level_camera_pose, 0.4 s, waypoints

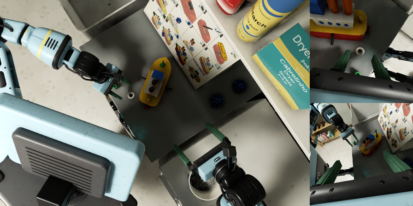R 115 751 -45, -51 60 62, 83 16 53, 110. L -131 1000 134, 50 80 -31, -52 -1 -86, 56. Base. Camera 1069, 0 100 8, 100 0 0
R529688239449560562583516553110 L467750283550580469448499414056 B500500500

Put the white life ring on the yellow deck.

L473763280
